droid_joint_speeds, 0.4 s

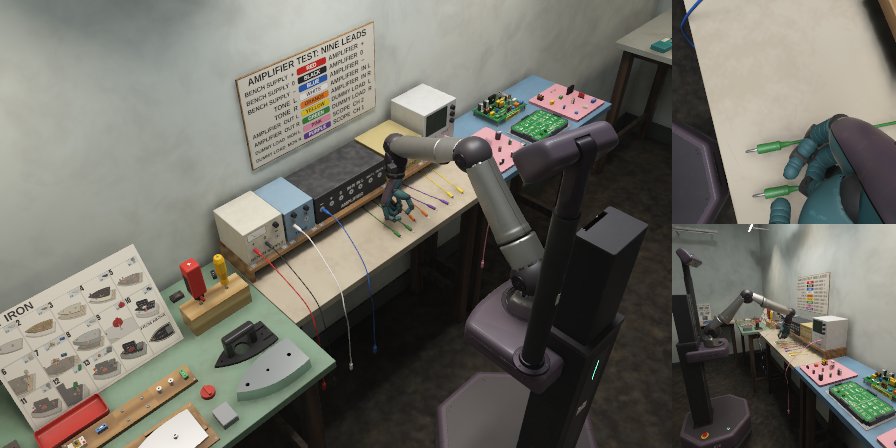R joints 9 48 3 64 11 84 -48, 549 -27 848, -67 -18 -72, 47 65 -60, 8, tips 17 30 106, 18 64 108, 6 43 74, -10 40 66, -21 39 60. Torso joints 547. Base. Camera -483 1051 2113, 60 -46 -65, -65 -76 -6

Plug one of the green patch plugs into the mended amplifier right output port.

[0.07, 0.09, -0.04, -0.07, 0.30, 0.08, -0.92, 0.91, 0.000, 0.000, 0.000, 0.000, 0.000, 0.000, 0.000, 0.000, 0.000, 0.000, 0.000, 0.000, 0.000, 0.000, 0.000, 0.002, 0.000, 0.000, 0.000]
